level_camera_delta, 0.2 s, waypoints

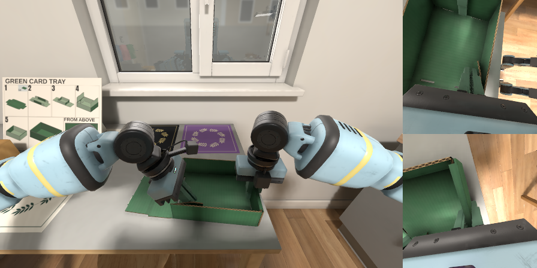R 144 372 282, 0 100 1, 100 0 -9, 9. L -26 351 247, 50 86 -3, -8 1 -100, 4. Base. Head 0 31. Camera 1174, 0 52 85, 100 0 0

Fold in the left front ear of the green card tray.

R500506500500500500499 L503501496500500500503 B500500500
